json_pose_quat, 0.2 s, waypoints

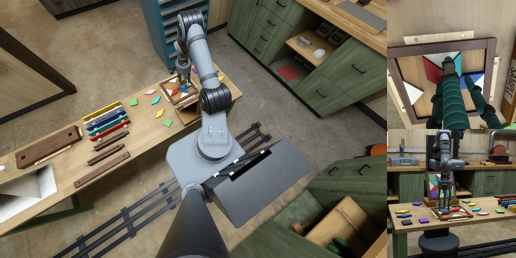R 600 -163 45, 0 0 -100, -78 -62 0, 54. Base. Camera -12 139 839, 31 -19 -93, -52 -85 0
{"arm": {"position": [0.600, -0.163, 0.045], "rotation": [0.000, -0.900, 0.435, -0.001], "gripper": 0.054}, "base": [0.000, 0.000, 0.000]}

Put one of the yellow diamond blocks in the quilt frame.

{"arm": {"position": [0.594, -0.183, 0.055], "rotation": [0.000, -0.907, 0.421, 0.000], "gripper": 0.059}}
